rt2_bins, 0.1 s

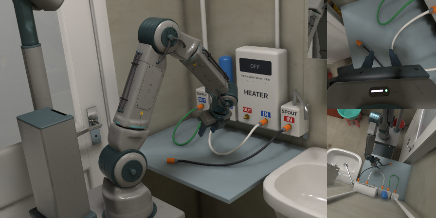R 511 87 950, 15 61 -78, 97 -23 0, 44. Camera -555 -928 1558, 61 72 -33, 74 -67 -10

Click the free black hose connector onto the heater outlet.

0 120 136 125 130 127 142 152
